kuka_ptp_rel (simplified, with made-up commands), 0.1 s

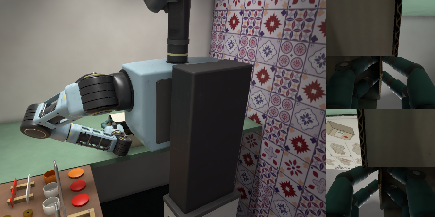R joints 66 25 -129 118 -31 -114 31, 438 -110 117, 99 -11 -5, 11 99 0, 0, tips 18 -7 130, 19 6 130, -19 6 131, -19 -7 130. L joints 61 38 -121 119 -45 -93 26, 460 99 119, 99 -10 -5, 10 99 0, 0, tips 19 6 130, 19 -7 131, -19 -7 130, -19 5 130. Torso joints 718. Base. Camera -526 389 607, 80 -47 -37, -50 -86 1

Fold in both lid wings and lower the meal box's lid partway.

R: PTP_REL {A1 -0.22, A2 0.08, A3 0.18, A4 -0.09, A5 -0.20, A6 0.11, A7 -0.14}
L: PTP_REL {A1 -0.04, A2 0.03, A3 -0.04, A4 0.03, A5 -0.07, A6 -0.05, A7 0.01}
L: GRIP(0.1)
